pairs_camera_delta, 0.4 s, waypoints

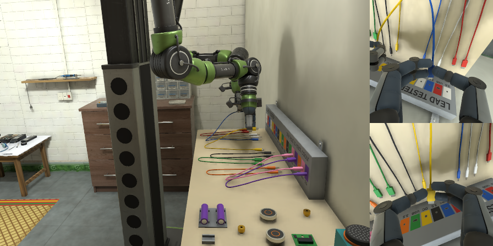R 256 27 1117, 16 87 46, 22 -49 85, 8, tips 0 -15 128, 12 8 130, -12 12 130. L 248 -47 1261, 13 99 2, -4 -1 100, 2, tips 0 10 125, 12 -7 130, -12 -11 130. Base. Camera 1225, -5 -96 -27

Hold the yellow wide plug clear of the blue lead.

R: position x=-64 y=-11 z=-54 rotation rx=+6.8 ry=+11.3 rz=-2.8 grip=-8 thumb thumb_x=+0 thumb_y=+5 thumb_z=-2 index index_x=+0 index_y=-4 index_z=-2 middle middle_x=+0 middle_y=-5 middle_z=-2 | L: position x=+46 y=+42 z=-83 rotation rx=+8.5 ry=+7.2 rz=+4.9 grip=-2 thumb thumb_x=+0 thumb_y=-16 thumb_z=-11 index index_x=+0 index_y=+15 index_z=-11 middle middle_x=+0 middle_y=+18 middle_z=-11 | base forward=+0 left=+0 turn_left=+0.0
